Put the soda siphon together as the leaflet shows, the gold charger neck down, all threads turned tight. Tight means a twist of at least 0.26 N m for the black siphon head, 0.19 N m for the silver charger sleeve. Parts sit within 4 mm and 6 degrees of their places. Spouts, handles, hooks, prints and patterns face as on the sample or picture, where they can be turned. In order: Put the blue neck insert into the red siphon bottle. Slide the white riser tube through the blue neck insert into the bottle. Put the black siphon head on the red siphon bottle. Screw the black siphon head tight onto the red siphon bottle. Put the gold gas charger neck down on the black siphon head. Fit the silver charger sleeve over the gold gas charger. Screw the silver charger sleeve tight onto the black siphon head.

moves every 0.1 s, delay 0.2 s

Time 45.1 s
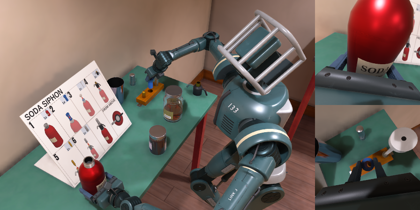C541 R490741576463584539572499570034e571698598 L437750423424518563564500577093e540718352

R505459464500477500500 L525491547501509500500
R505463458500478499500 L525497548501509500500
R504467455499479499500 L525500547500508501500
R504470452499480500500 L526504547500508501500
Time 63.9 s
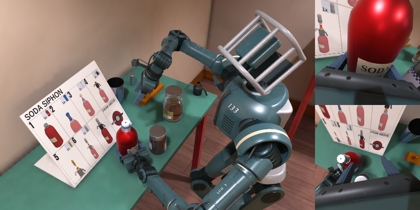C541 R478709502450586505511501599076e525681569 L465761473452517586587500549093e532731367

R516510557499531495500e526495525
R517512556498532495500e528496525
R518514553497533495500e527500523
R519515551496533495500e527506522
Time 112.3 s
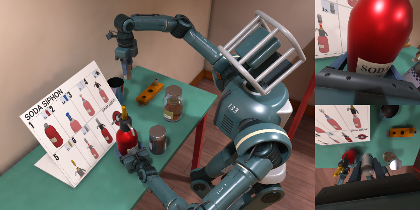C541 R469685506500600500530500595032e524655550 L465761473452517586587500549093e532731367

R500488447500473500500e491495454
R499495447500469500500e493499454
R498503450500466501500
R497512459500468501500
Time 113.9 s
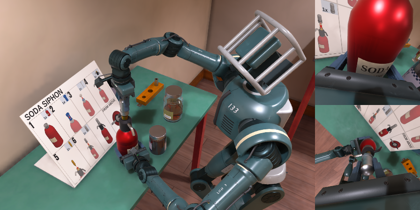C541 R468700469500600500450500586032e514662525 L465761473452517586587500549093e532731367

R499500500500497500500
R499501500500493500500
R499502501500489500500
R499503501500487500500
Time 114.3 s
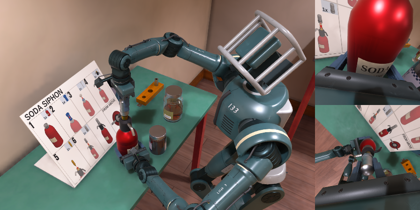C541 R467700469500600500446500584032e514663525 L465761473452517586587500549093e532731367

R499504501500489500500
R500506501500493500500
R500507501
R500507500500499500500
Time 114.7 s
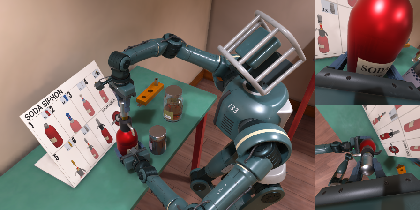C541 R467702469500600500434500575032e513664526 L465761473452517586587500549093e532731367

R500506500
R500505500e500499501
R500504500e501498501
R500503500
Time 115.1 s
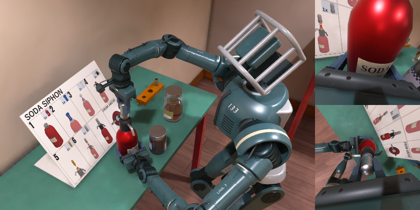C541 R467705469500600500433500574032e513665527 L465761473452517586587500549093e532731367

hold
hold
R499503500500512500500
R499503500500525500500
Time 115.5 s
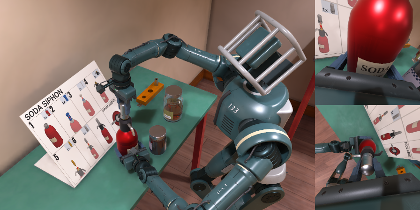C541 R467705469500600500433500574032e513665527 L465761473452517586587500549093e532731367

R499503500500539500500
R499503500500549500500e502495501
R499502500500554500500
R500502500500554500500e503493500
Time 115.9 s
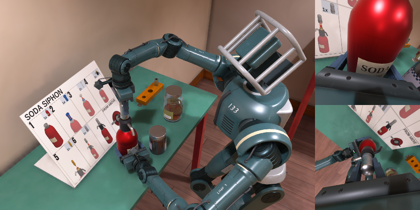C541 R467705469500600500478500598032e513664526 L465761473452517586587500549093e532731367

R500502500500554500500
R499502500500555500500e504493499
R499502500500555500500
R500502500500555500500
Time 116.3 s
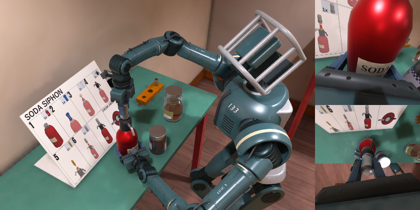C541 R467705469500600500553500585032e515661526 L465761473452517586587500549093e532731367

R500502500500555500500e503493499
R499502500500555500500
R499502500500555500500e504492497
R500502500500554500500
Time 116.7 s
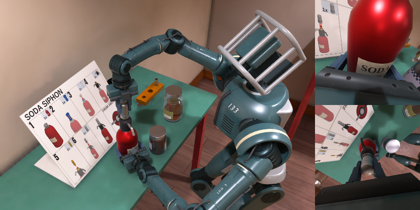C541 R467705469500600500598500522032e516658525 L465761473452517586587500549093e532731367

R500501500500554500500e505492498
R500501500500554500500
R500501500500554500500e505492497
R500501500500554500500
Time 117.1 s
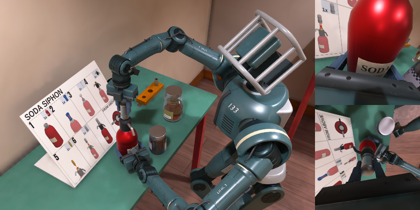C541 R467705469500600500584500446032e518655524 L465761473452517586587500549093e532731367

R500501500499554500500e506491496
R500501500499554500500
R500501500500554500500
R500501499500554500500
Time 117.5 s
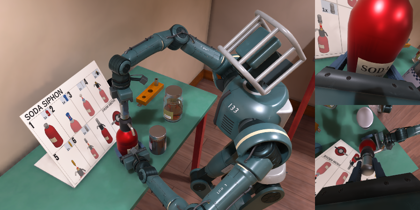C541 R467705469500600500521500402032e520652522 L465761473452517586587501549093e532731367

R500501500499554500500e499501502
R500500500499553500500
R500500499499553500500e498502502
R500500499500555500500
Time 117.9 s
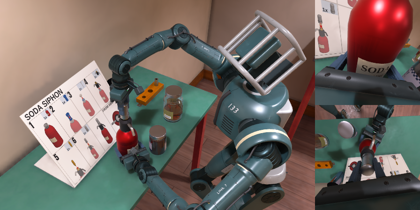C541 R467705469501600500446500416032e520651522 L465761473452517586587500549093e532731367

R500500499499554500500
R500500499499553500500e500500502
R500500499500554500500
R500500500499552500500
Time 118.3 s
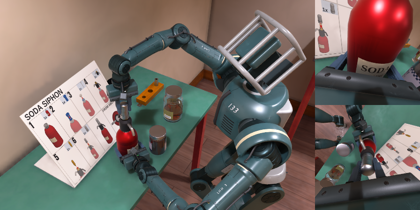C541 R467705469501600500402501478032e520651521 L465761473452516586587500549093e532731367

R500500499500540501500
R500500499500526501510
R499500500500512500500
R499500501500504500500
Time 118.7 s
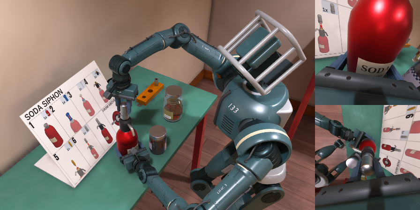C541 R467705468500600500407500537035e521650521 L465761473452517586587500549093e532731367

hold
R500500500
hold
hold
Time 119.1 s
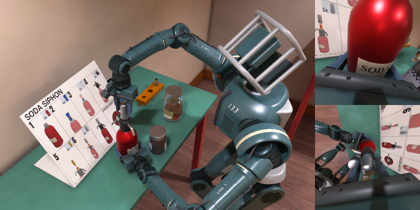C541 R467705469500600500408500540042e521650521 L465761473452517586587500549093e532731367

R500500500500488500500
R500500500500474500500e499502502
R500501500500460500500
R500500500500451500500
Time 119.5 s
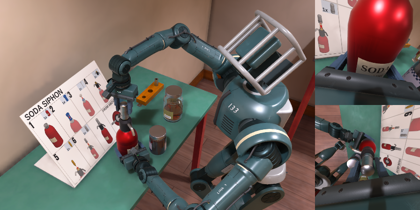C541 R467705469500600500403500523042e521650521 L465761473452517586587500549093e532731367

R500500501500447500500e495507505
R500500501500446500500
R500501500500446500500
R500501500500446500500e496507503
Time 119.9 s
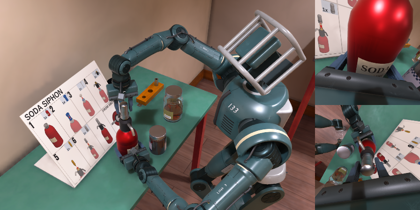C541 R467705469500600500413500451042e519653523 L465761473452517586587500549093e532731367

R500500500500446500500
R500499500500446500500
R500500500500446500500e496507502
R500501500500445500500
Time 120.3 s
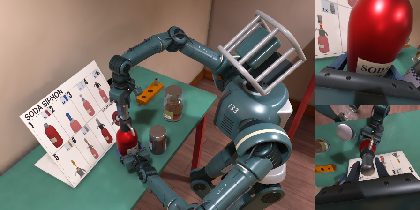C541 R467705469500600500473500404042e517657525 L465761473452517586587500549093e532731367

R500500500500445500500
R499500501500446501500e497505502
R500500501500446501500
R501500500501446500500
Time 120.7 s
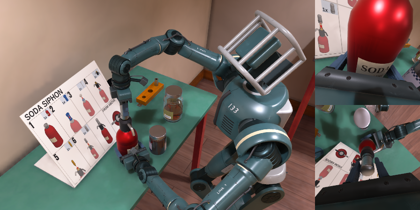C541 R467705469500600500549500413042e515660526 L465761473452517586587500549093e532731367

R500501500501446500500e497506500
R500501499500446500500
R500499500500446500500
R500500500500446500500e498505500
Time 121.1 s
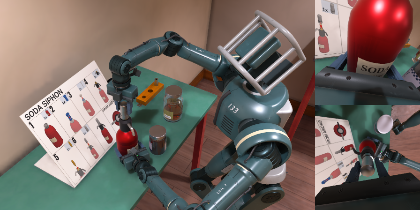C541 R467705469500600500593500464042e514662526 L465761473452517586587500549093e532731367

R500500500500446500500
R500500500500445500500
R500500500500445500500e498504501
R500500500500446501500
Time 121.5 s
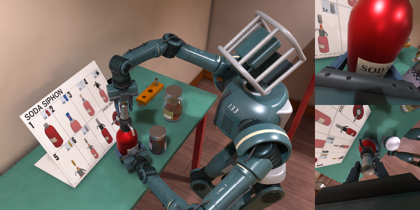C541 R467705469500600500586500550042e513665526 L465761473452517586587500549093e532731367

R500500500500446501500
R500501500500446500500e498505499
R500501500500446500500
R500499500500446500500
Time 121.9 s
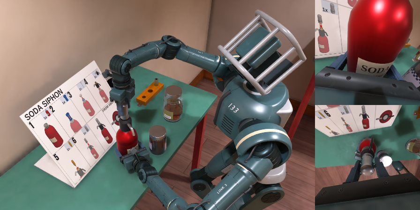C541 R467705469500600500525500597042e512667527 L465761473452517586587500549093e532731367

R500500500500445500500e499503500
R500500499500448500500
R500500500500460501500
R500501500500474500478
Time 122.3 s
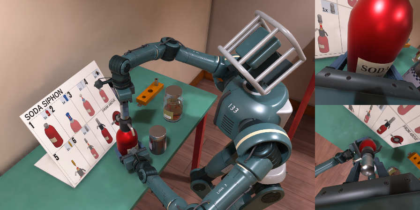C541 R467705469500600500450500586042e511669527 L465761473452517586587500549093e532731367

R500500500500487500500
R500500500
R500500500500499500500
hold
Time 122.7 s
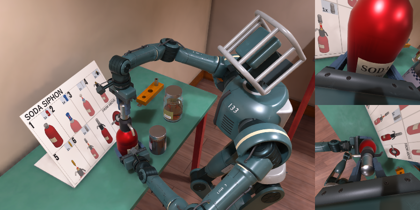C541 R467705469500600500430500572032e511670527 L465761473452517586587500549093e532731367

hold
hold
hold
R500500500500512500500
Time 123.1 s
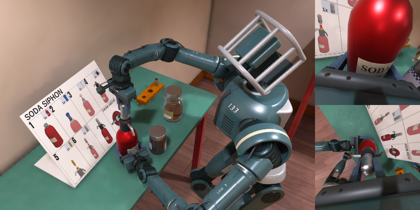C541 R467705469500600500430500571032e511670526 L465761473452517586587500549093e532731367

R500500500500526500500e502495500
R500500500500539500500
R500500500500549500500
R500500500500553500500e501495500
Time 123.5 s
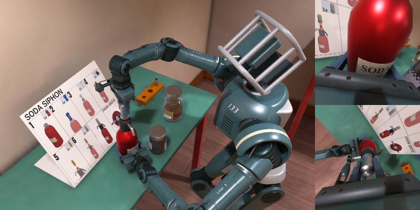C541 R467705469500600500457500590032e512669527 L465761473452517586587500549093e532731367

R500500500500555500500
R500500500500554500500
R500500500500555500500e502494499
R500500500500554500500
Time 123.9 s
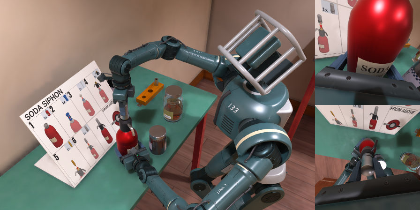C541 R467705469500600500533500594032e512667527 L465761473452517586587500549093e532730367

R500500500500554500500
R500500500500555500500e503494499
R500500500500554500500
R500500500500554500500
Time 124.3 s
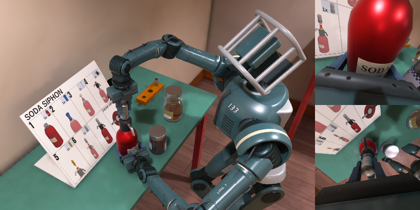C541 R467705469500600500591500542032e513665526 L465761473452517586587500549093e532731367

R500500500499554500500e502493499
R500500500499555500500
R500500500500555500500
R500500500500554500500e503493498
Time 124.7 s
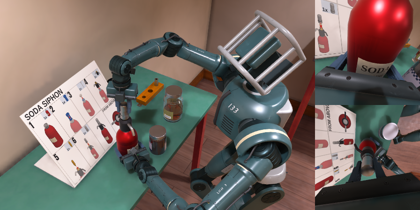C541 R467706469500600500597500475032e514663526 L465761473452517586587500549093e532731367

R500500500499554500500
R500500500499554500500
R500500500500554500500e504493498
R500500500500554500500
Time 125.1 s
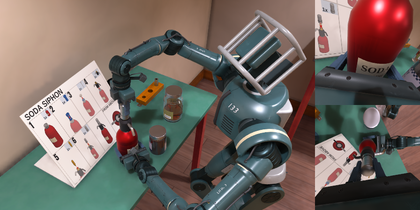C541 R467706469500600501541500409032e515660526 L465761473452517586587500549093e532731367

R500500500499554500500
R500500500499554500500e505491498
R500500500500554500500
R500500499500554501500
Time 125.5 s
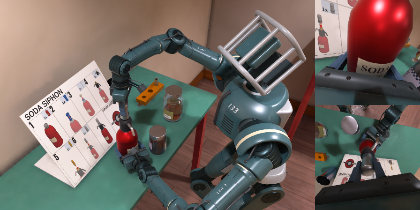C541 R467706469501600500464501407032e517657524 L465761473452517586587500549093e532730367

R499500500500554501500e504492498
R499499500500554501500
R500499500500554501500e506490496
R500499500500554501500
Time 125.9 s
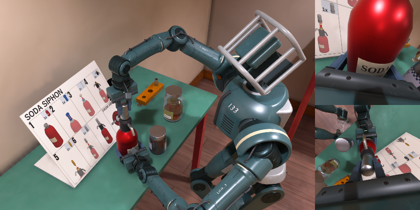C541 R467706469501600500408501460032e519654523 L465761473452517586587500549093e532730367

R500499500500552500500
R500499500500540500500e505493496
R500499500500526501510
R500499500500513501500
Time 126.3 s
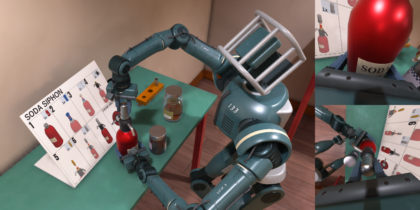C541 R467706469501600500404501529032e521651521 L465761473452517586587500549093e532730367

hold
hold
hold
hold
